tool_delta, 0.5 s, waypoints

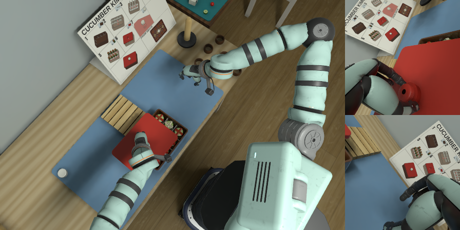R 75 944 454, 0 100 0, -89 0 45, 28, tips 13 11 104, 13 67 105, 6 37 62. L -95 978 208, 0 100 -1, 30 0 -95, 17, tips 14 -19 104, 14 -60 105, 6 -38 53. Base. Camera 1105, 1 95 31, 100 -1 0

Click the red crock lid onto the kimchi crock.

R499500500500500500499t500499500i500500500m500500499 L557482509501501498484t503470488i503531488m500500501 B500500500
